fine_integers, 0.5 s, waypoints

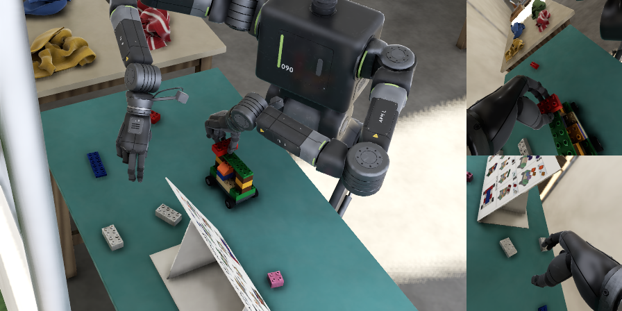R 493 -227 147, -1 -1 -100, 91 41 -2, 70, tips 15 6 125, 23 90 126, 6 91 125, -10 40 65, -21 39 59. L 287 -102 134, 0 0 -100, 41 91 0, 28, tips 15 -23 124, 24 -66 125, 6 -66 125, -10 -43 56, -22 -42 51. Base. Camera 1445 511 1341, -65 -33 -69, -52 85 8
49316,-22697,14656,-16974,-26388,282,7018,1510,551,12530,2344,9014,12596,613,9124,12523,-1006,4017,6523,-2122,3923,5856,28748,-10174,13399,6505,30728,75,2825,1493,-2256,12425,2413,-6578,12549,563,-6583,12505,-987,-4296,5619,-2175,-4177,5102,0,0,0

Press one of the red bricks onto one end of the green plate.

59696,-21564,8503,-10403,-29606,148,7696,1514,66,12420,2341,9266,12495,613,9274,12524,-1009,4014,6527,-2108,3921,5953,28771,-10193,14293,6543,30745,104,4517,1509,-1566,12426,2438,-7667,12554,565,-7600,12511,-987,-4146,6019,-2125,-3927,5352,8,10,1
